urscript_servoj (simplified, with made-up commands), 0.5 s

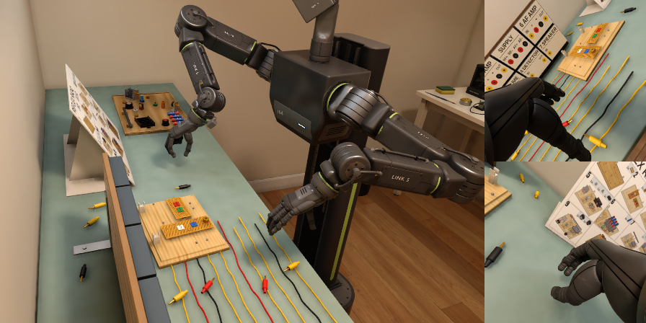R joints 120 32 -136 133 54 -70 128, 444 -141 69, 0 0 -100, 95 -32 0, 25, tips 12 21 105, 20 58 105, 6 58 105, -8 34 55, -18 33 50. L joints 129 109 -124 131 83 -64 0, 378 362 116, 0 0 -100, -91 42 0, 81, tips 13 10 103, 18 -89 104, 3 -90 105, -11 -90 102, -24 -88 86. Torso joints 644. Base. Camera 883 915 679, -47 -74 -48, -86 50 8
right: servoj([2.1021, 0.5515, -2.3772, 2.3128, 0.9394, -1.2224, 2.2270])
right: rq_move(176)
right: set_thumb([0.012, 0.021, 0.105])
right: set_index([0.020, 0.058, 0.105])
right: set_middle([0.006, 0.058, 0.105])
right: set_ring([-0.008, 0.034, 0.055])
right: set_little([-0.018, 0.033, 0.050])
left: servoj([2.2585, 1.9000, -2.1646, 2.2856, 1.4511, -1.1091, 0.0072])
left: rq_move(0)
left: set_thumb([0.013, 0.010, 0.103])
left: set_index([0.018, -0.089, 0.104])
left: set_middle([0.003, -0.090, 0.105])
left: set_ring([-0.011, -0.090, 0.102])
left: set_little([-0.024, -0.088, 0.086])
set_torso([0.644])
set_base([0.000, 0.000, 0.0000])

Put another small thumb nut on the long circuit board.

right: servoj([2.1834, 1.3320, -2.4649, 2.4254, 0.7669, -1.3277, 1.7286])
right: rq_move(175)
right: set_thumb([0.013, 0.021, 0.105])
right: set_middle([0.006, 0.059, 0.105])
right: set_little([-0.017, 0.033, 0.050])
left: servoj([2.2575, 1.8993, -2.1657, 2.2841, 1.4498, -1.1079, 0.0064])
set_base([0.000, 0.000, 0.0003])
